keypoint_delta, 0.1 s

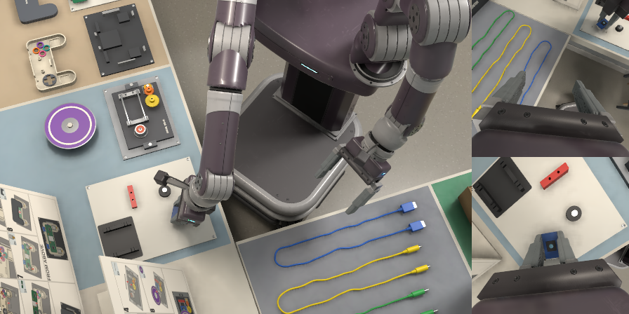R -65 1501 513, -34 94 4, 14 1 99, 29. L 276 1416 539, -51 74 -43, -59 7 81, 94. Base. Camera 1521, 4 92 40, 100 -4 0

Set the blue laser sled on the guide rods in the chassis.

R499485501504500527496499471 L500500500500500500500500500 B500500500
